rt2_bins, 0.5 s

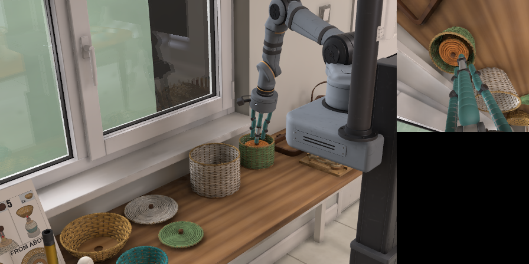R 574 -218 135, 22 -5 -98, -97 -8 -21, 32. Base. Camera -595 1161 929, 68 -62 -39, -69 -73 -4

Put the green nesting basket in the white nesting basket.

0 117 138 125 137 170 162 191 128 128 128
